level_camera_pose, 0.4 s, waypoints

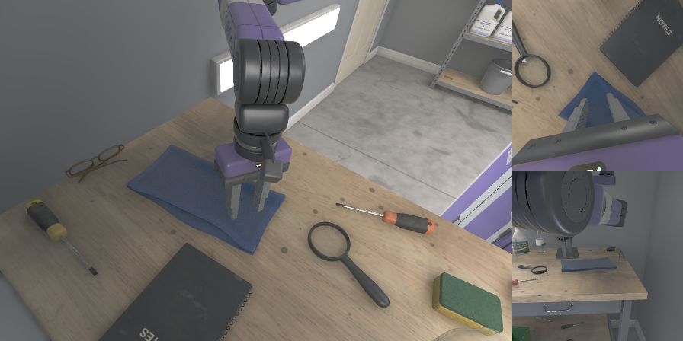R 13 421 306, -5 100 -3, -90 -6 -44, 42. Camera 499, 6 72 69, 100 -8 0
R503605327495600497410494456042

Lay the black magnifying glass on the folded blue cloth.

R537605314498600499413498450042
